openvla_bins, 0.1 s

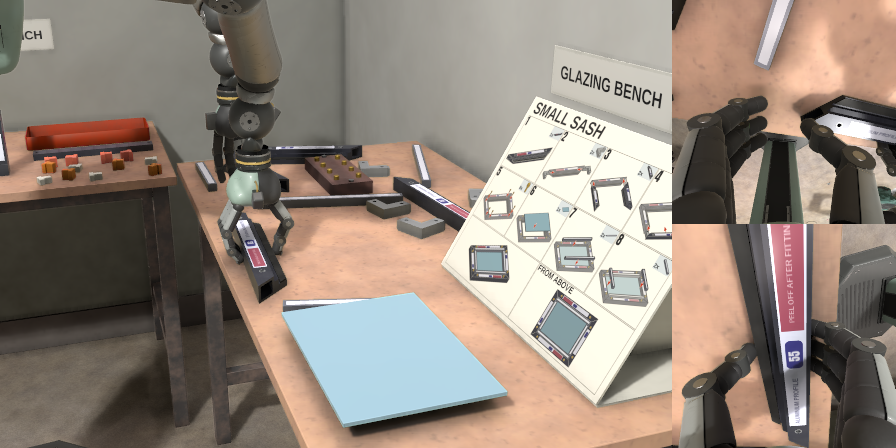R -141 42 1394, -1 94 35, -97 8 -23, 52, tips 0 -38 145, 23 31 147, 0 32 147, -23 32 147. L -195 -93 1567, 1 94 35, 40 32 -86, 35, tips 0 27 145, 23 -26 146, 0 -26 146, -23 -26 146. Base. Camera 548, -1 -94 -35

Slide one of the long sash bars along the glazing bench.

128 128 128 128 128 128 69 128 135 126 128 125 127 128 124 127 128 124 127 128 128 128 128 128 128 71 128 128 128 128 128 128 128 128 128 128 128 128 128 128 128
